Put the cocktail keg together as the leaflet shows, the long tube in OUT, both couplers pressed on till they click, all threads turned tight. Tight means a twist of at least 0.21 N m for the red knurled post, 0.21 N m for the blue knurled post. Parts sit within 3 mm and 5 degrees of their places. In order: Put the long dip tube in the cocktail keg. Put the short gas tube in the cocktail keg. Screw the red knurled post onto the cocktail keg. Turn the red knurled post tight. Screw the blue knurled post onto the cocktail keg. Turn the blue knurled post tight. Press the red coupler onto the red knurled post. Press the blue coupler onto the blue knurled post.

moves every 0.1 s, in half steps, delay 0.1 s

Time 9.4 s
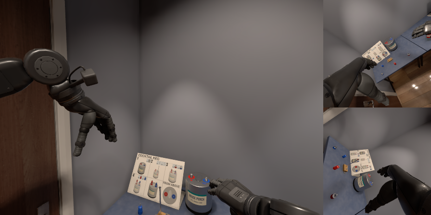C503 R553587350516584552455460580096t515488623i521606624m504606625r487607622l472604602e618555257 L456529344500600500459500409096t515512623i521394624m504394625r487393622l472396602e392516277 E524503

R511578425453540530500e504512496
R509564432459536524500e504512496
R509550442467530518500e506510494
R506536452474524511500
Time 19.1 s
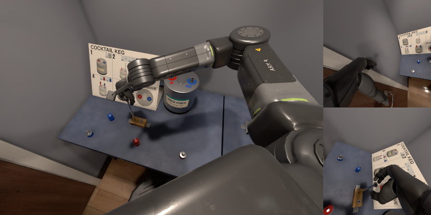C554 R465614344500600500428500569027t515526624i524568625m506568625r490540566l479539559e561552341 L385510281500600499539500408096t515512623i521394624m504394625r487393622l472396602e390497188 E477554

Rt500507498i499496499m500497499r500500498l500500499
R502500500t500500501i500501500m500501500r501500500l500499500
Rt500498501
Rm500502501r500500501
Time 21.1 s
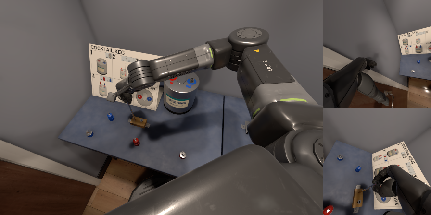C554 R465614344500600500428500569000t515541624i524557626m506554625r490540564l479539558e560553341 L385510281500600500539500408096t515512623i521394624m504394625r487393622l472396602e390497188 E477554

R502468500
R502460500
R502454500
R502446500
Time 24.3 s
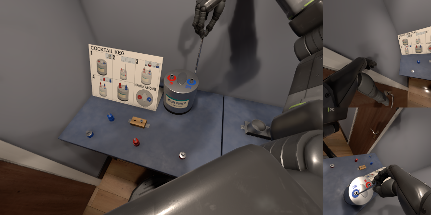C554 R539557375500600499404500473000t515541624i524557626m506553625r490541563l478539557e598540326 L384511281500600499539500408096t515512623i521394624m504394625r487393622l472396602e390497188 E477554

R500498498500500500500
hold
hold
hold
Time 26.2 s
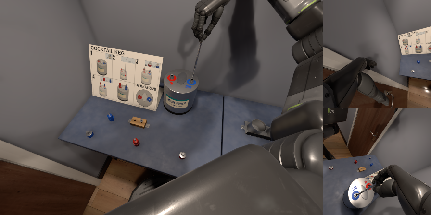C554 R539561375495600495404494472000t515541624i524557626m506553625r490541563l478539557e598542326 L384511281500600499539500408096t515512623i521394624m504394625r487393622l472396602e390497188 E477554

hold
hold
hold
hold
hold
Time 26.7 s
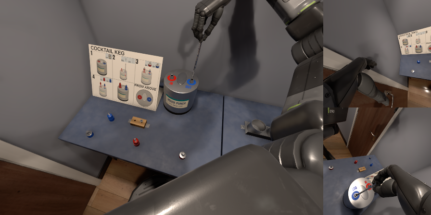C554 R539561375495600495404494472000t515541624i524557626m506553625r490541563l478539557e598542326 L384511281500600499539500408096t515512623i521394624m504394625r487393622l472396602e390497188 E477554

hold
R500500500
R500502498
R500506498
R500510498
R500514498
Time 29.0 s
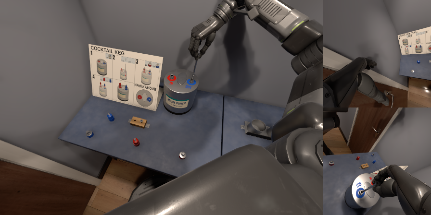C554 R539582376496600495404494472000t515541624i524557626m506553625r490541563l478539557e601548324 L384511281500600499539500408096t515512623i521394624m504394625r487393622l472396602e390497188 E477554

R500574498
R500570498
R500568500
R500558500
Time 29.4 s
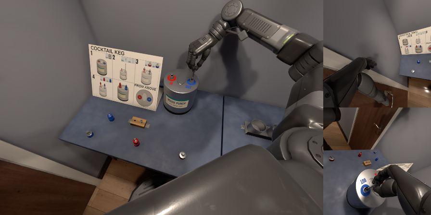C554 R539597375496600495404494472000t515541624i524557626m506553625r490541563l478539557e603553323 L384511281500600499539500408096t515512623i521394624m504394625r487393622l472396602e390497188 E477554

R498548498
R498536498
R498524500
R500512500
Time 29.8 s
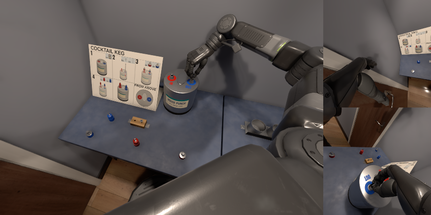C554 R539607375495600495404494472000t515541624i524557626m506553625r490541563l478539557e602556322 L384511281500600499539500408096t515512623i521394624m504394625r487393622l472396602e390497188 E477554

R500504500
hold
hold
R500502500t501502500i499498500
R500504500t501500500i500499500
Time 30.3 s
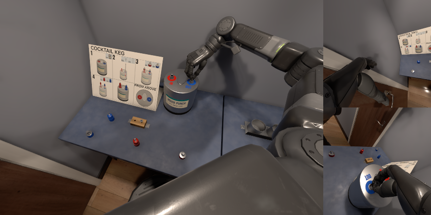C554 R539608376495600495404494472000t515541624i524557626m506553625r490541563l478539557e602557323 L384511281500600500539500408096t515512623i521394624m504394625r487393622l472396602e390497188 E477554

R500506500t500499500i500501500m500501500
Rt500498499i500502499m500503500
R502506500t500498500i500503500m500504501
R502508500t500497500i500503500m500505501
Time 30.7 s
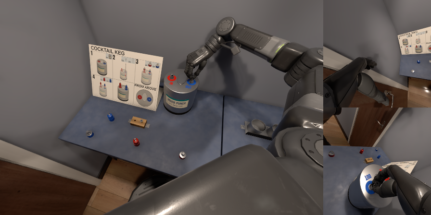C554 R539608376495600496404494472001t514540624i524558626m506553624r490541563l478539557e602557323 L384511281500600500539500408096t515512623i521394624m504394625r487393622l472396602e390497188 E477554

Rt500489500i500507500m500512502r500500501l500500501
Rt501482499i500511499m500519502r500500502l500500502
Rt501479499i499516499m500526502
Rt500486500i499512500m500526502r500500502
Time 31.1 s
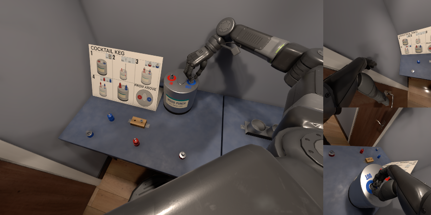C554 R539609376495600496404494472018t515530624i524566626m506560623r490541564l478539558e602557323 L384511281500600500539500408096t515512623i521394624m504394625r487393622l472396602e390497188 E477554

R498498500t500494500i499506500m500508500r500499501l501500501
Rt500499501i500501500m500498501
Rm500494501
R498496500
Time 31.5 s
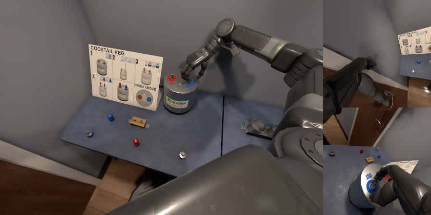C554 R539610375495600495404494472047t515517624i523577625m506580625r490540566l479539559e602557322 L384511281500600499539500408096t515512623i521394624m504394625r487393622l472396602e390497188 E477554

hold
hold
hold
R500498498
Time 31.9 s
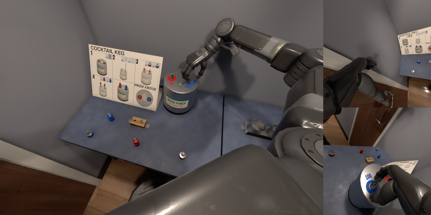C554 R539609375495600495404494472045t515517625i524577625m506577626r490540566l479539559e602557323 L384511281500600499539500408096t515512623i521394624m504394625r487393622l472396602e390497188 E477554

hold
hold
hold
hold
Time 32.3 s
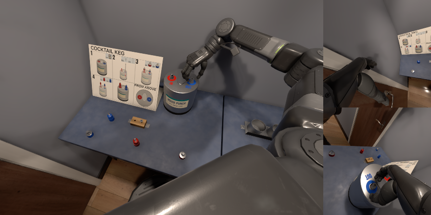C554 R539609375495600495404494472045t515517625i524577625m506577626r490540566l479539559e602557323 L384511281500600499539500408096t515512623i521394624m504394625r487393622l472396602e390497188 E477554

R500488500502500498500
R496474498504500496500e504484498
R484454491506502494500e506476498
R469444481506504494500
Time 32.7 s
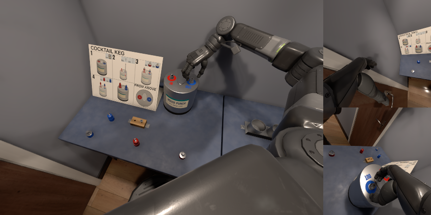C554 R539607375497600497404496472045t515517625i524577625m506577626r490540566l479539559e603556322 L384511281500600499539500408096t515512623i521394624m504394625r487393622l472396602e390497188 E477554

R446452468504508496500
R426468457502512498500
R412492452500512500500
R410510450500512500500
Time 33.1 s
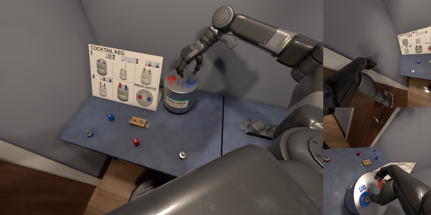C554 R529598369500600500403500478045t515517625i524577625m506577626r490540566l479539559e603553322 L385511281500600499539500408096t515512623i521394624m504394625r487393622l472396602e390497188 E477554

R408524450500514500500e481502517
R410534452500514502500e477504519
R414542454500514502500
R416552454500514500500
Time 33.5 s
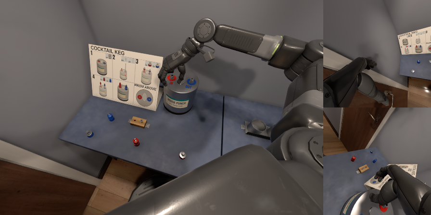C554 R510602358500600500401500487045t515517625i524577625m506577626r490540566l479539559e600553325 L385511281500600499539500408096t515512623i521394624m504394625r487393622l472396602e390497188 E477554

R418558458500514500500
R422562462500514502500
R428568465500514502500
R433574469500514502500e447526526
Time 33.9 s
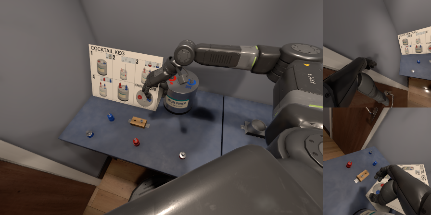C554 R494614349500600500400500497045t515517625i524577625m506577626r490540566l479539559e591558330 L384511281500600500539500408096t515512623i521394624m504394625r487393622l472396602e390497188 E477554

R437582473500514500500e447534522
R445584481502514500500e447544516
R453586484502514500500
R466578492500512502500
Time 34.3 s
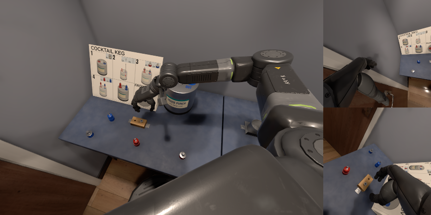C554 R480631343500600499400500507045t515517625i524577625m506577626r490540566l479539559e580566335 L385511281500600500539500408096t515512623i521394624m504394625r487393622l472396602e390497188 E477554

R482558497500508502500
R494536498
R500516500502502500500
hold
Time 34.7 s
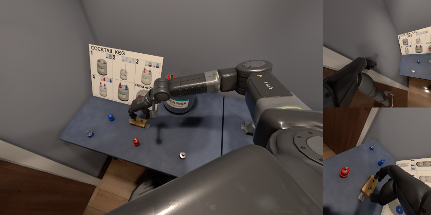C554 R475644341500600499401500513045t515517625i524577625m506577626r490540566l479539559e574574334 L385511281500600500539500408096t515512623i521394624m504394625r487393622l472396602e390497188 E477554

R502500500
hold
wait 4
R504500502
hold
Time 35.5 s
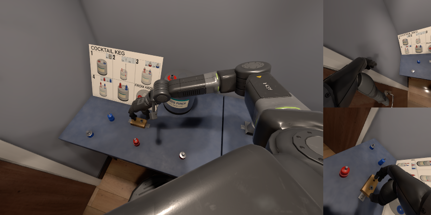C554 R475645341500600500401500513045t515517625i524577625m506577626r490540566l479539559e574574334 L384511281500600500539500408096t515512623i521394624m504394625r487393622l472396602e390497188 E477554

hold
hold
R502504500t500505500i500495500m500494500
R502512502
R502522502t500505500m500494500
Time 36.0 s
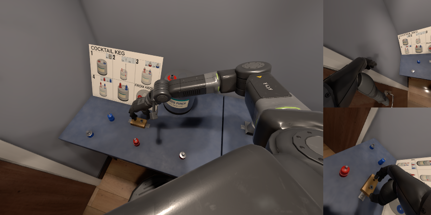C554 R476645341500600500401500514043t515518625i524576625m506575626r490540566l479539559e574575334 L384511281500600500539500408096t515512623i521394624m504394625r487393622l472396602e390497188 E477554

R502528504t500505500i500496500m500496500
R502530502t500503499i500499500m500498499
R500526500t500503499i500498500m500498499r500500498l500500499
R502518500t500501500i500501500r500500501l500500501
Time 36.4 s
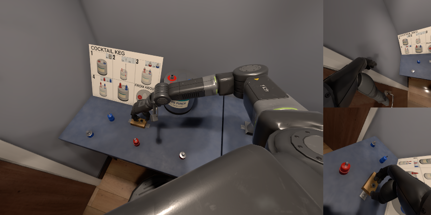C554 R476651342500600500401500514030t515524624i524570625m506569625r490540566l479539559e573577334 L384511281500600500539500408096t515512623i521394624m504394625r487393622l472396602e390497188 E477554

R502510502t500502500i500499500m500499500r500500499l500500499
R502504500
Rt499500500i500498500m500501500r500500501l500500501
Rt500499500l500500501
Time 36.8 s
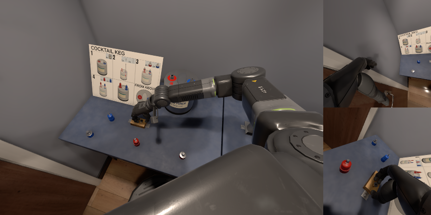C554 R476654342500600500401500513028t515526624i524570625m506567625r490540565l479539558e573579333 L384511281500600500539500408096t515512623i521394624m504394625r487393622l472396602e390497188 E477554

hold
Rt500502500i500498500m500498500
Rt500504500i500496500m500496500
Ri500496500
Rt500504500i500495500m500496500
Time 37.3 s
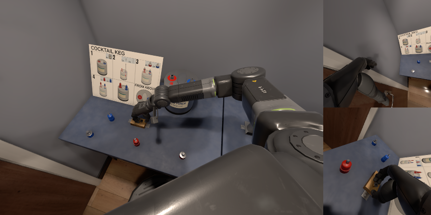C554 R476654342500600500401500513023t515528624i524566625m506566625r490540566l479539559e573579333 L384511281500600500539500408096t515512623i521394624m504394625r487393622l472396602e390497188 E477554

Rt500503500i500495500m500496500
Rt500503500i500495500m500496500
Rt500503500i500495500m500496500
Rt500503500i500495500m500496500
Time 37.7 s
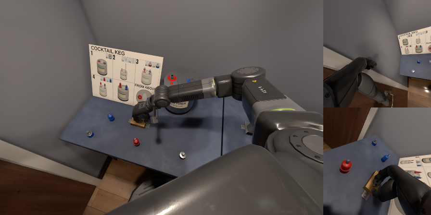C554 R476654342500600500401500513014t515532624i524560625m506561625r490540566l479539559e573579333 L384511281500600500539500408096t515512623i521394624m504394625r487393622l472396602e390497188 E477554

Rt500503500i500495500m500496500
Rt500504500i500495500m500496500
Ri500499499m500496500
Rt500499500i500500499m500496500
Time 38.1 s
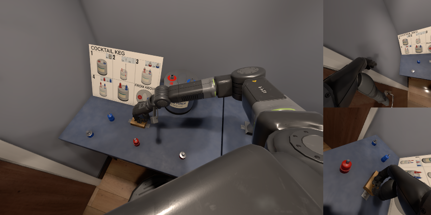C554 R476654342500600500401500513006t515535624i524555626m506556625r490540566l479539559e573579333 L385511281500600500539500408096t515512623i521394624m504394625r487393622l472396602e390497188 E477554

Rm500496500
Rt500502500i499499500m501500500
Rt500505499r500501498l500500499
R502492500m500501500l500500498
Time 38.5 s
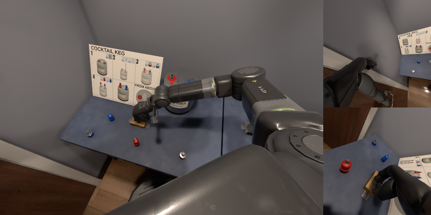C554 R476654342500600500401500513005t515535624i524556625m506553625r490540566l479539559e573579333 L384511281500600500539500408096t515512623i521394624m504394625r487393622l472396602e390497188 E477554

R502486500i500498499r500500497
R500476500m500499499
R500466500l501500499
R504456504e506472508
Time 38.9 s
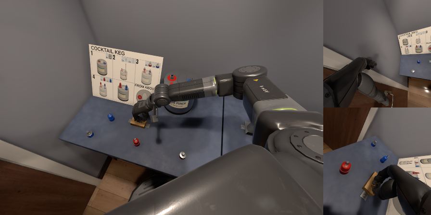C554 R476650342500600500401500513002t515537624i524555625m506554625r491540563l478539557e573578333 L384511281500600500539500408096t515512623i521394624m504394625r487393622l472396602e390497188 E477554

R506450508r499501499
R515438519500498500500
R523428529
R532416541498498500500
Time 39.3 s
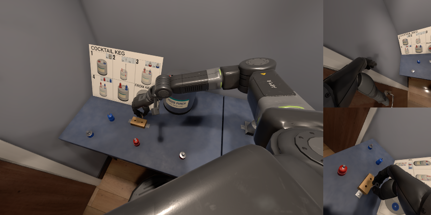C554 R478639345500600500401500513002t515538624i524555625m507553624r490541562l479539557e576571335 L384511281500600499539500408096t515512623i521394624m504394625r487393622l472396602e390497188 E477554

R538414546498498500500
R544414550500496500500
R546414552500496500500
R550418550
